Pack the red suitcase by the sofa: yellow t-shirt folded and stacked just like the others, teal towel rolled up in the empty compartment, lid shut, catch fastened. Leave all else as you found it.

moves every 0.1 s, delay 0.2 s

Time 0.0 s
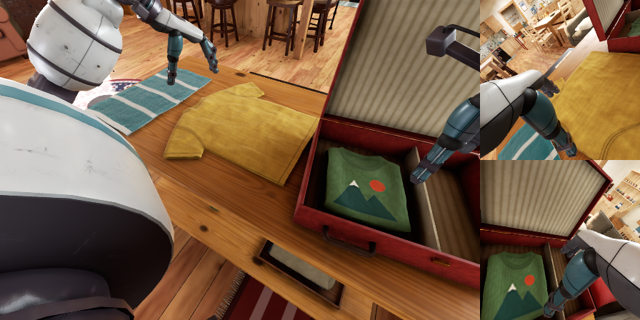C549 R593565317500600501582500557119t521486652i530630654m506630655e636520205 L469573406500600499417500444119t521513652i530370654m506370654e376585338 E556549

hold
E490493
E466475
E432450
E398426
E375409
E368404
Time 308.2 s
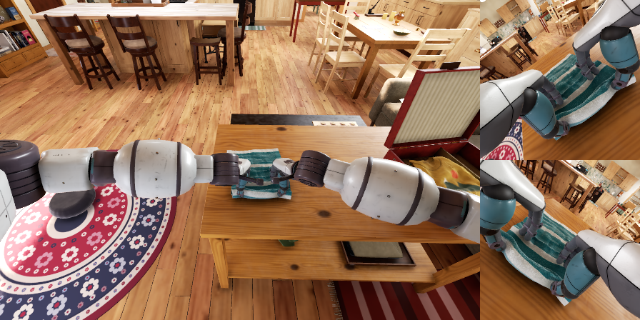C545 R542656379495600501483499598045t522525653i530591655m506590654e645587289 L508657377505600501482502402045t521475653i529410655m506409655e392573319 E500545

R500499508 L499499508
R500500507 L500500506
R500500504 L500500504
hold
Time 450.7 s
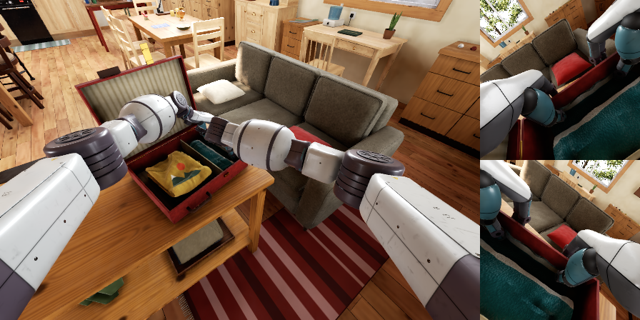C545 R498658424498600506557496582007t522548654i530577655m506574655e576588329 L468658451506600499422504437009t521449654i530418655m506422655e425576331 E500545

Lt500497498i500503499
hold
Lm500503499
Lt500496499i500502500
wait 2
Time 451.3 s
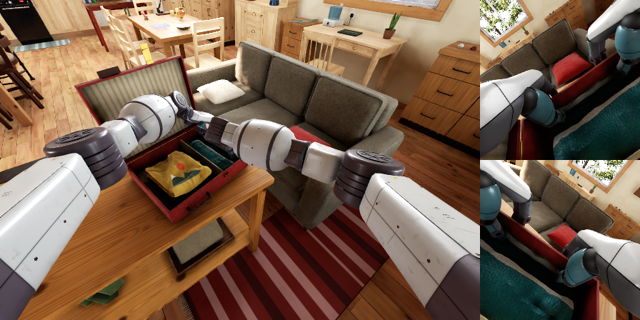C545 R498658424498600506557496582007t522548654i530577655m506574655e576588329 L469659451506600499422504437008t521449653i530419655m506423655e425576331 E500545

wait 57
R501500501 L501500501
R502500502 L502500502
L503500502
R502500502 L503500503
hold
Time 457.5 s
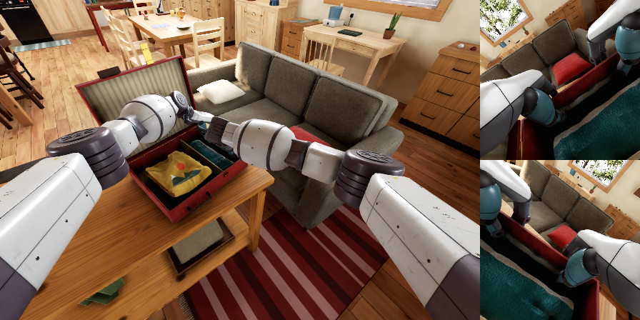C545 R498658424498600506557496582007t522548654i530577655m506574655e576588329 L469658451506600499422504437008t522450654i530420655m506423655e426576332 E500545

R501500501
hold
R500498500 L500499500
R500496500 L500497500
R500494500 L500495501
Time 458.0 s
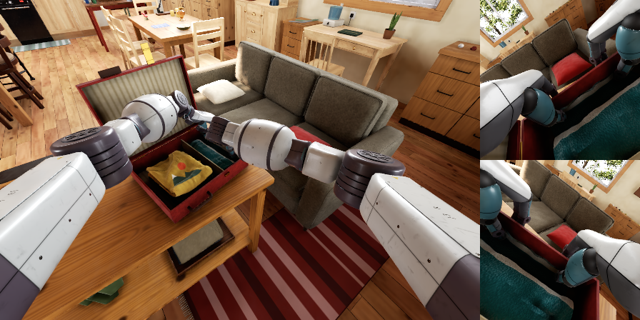C545 R499658425498600506557496582007t522548654i530577655m506574655e576588329 L469658452506600499422504437008t521450654i530420655m506424655e428576332 E500545

R500492500 L501493500e494493501
R500492500 L501491500e493493500
R500492500 L500491499e493494500
R500491500 L500491500
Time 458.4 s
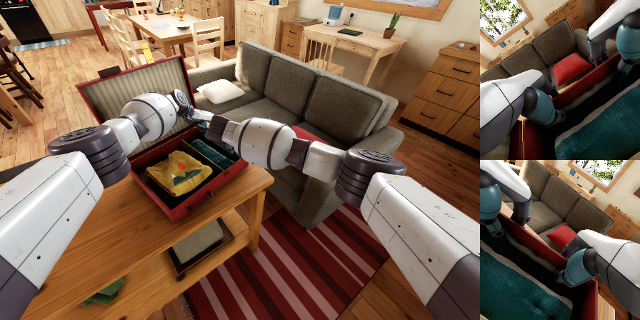C545 R499656424498600506557496582007t522548654i530577655m506574655e576587329 L469657452506600499422504437008t521450654i530420655m506424655e426574332 E500545

R500490500 L500491500
R500492499 L500492499
R500492499 L500492499
R500491499 L500491500
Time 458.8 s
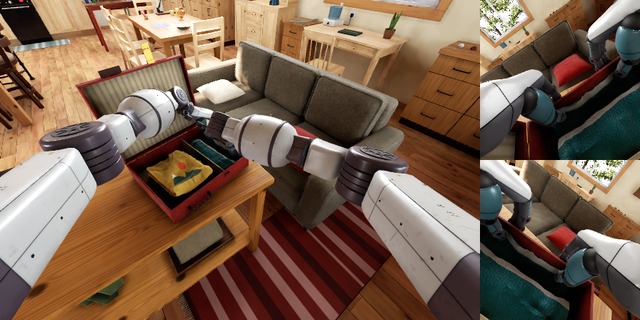C545 R499653425498600507557496582007t522548654i530577655m506574655e577587330 L469654452506600499422504437008t521450654i530420655m506424655e425572332 E500545

R500491499 L500492500
R500493499 L500494499
R500495500 L500496499
hold
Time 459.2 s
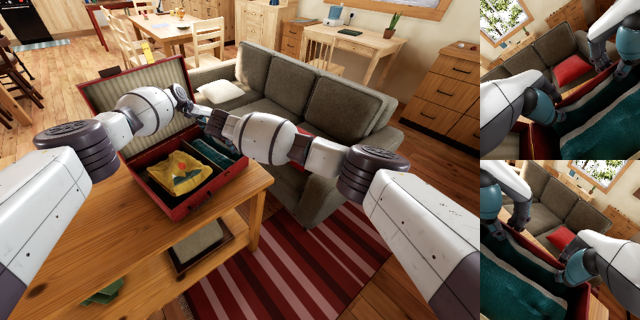C545 R499650425498600506557496582007t522548654i530578655m506575655e577586330 L469651452506600499422504437008t521450654i530420655m506423655e422571332 E500545

hold
R500496500 L501496500
R501494500 L501494500
R501492500e501493503 L501492500
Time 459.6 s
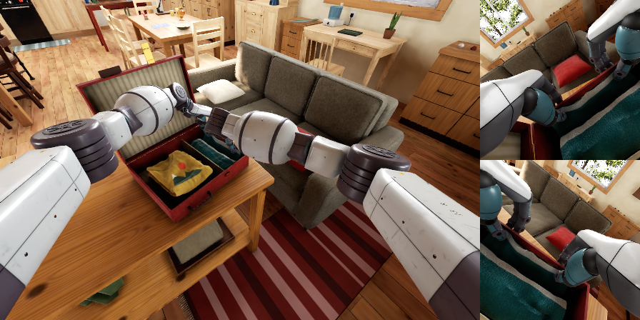C545 R499650425498600506557496582007t522548654i530578655m506575655e577585330 L469651452506600498422504437008t521450654i530420655m506423655e422571332 E500545

R501492500 L500493500
R500492500 L500492500
R500493499 L500493500
R500493499 L500493500
